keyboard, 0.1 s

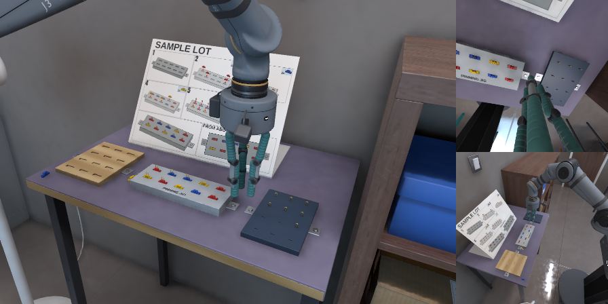R 45 384 582, 0 100 0, 82 0 57, 22. Base. Camera 441, 2 46 89, 100 -4 0

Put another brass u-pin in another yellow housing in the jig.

> d22 s15
